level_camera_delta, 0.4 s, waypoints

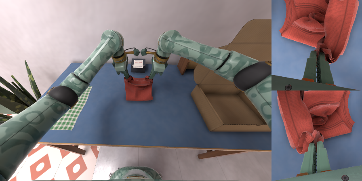R 92 348 416, -19 97 14, 4 -14 99, 4. L -51 349 422, 20 97 14, -3 14 -99, 4. Base. Head 0 49. Camera 1294, 0 75 66, 100 0 0

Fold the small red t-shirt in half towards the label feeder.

R504528536508500500499 L499527537508500498498 B500500500
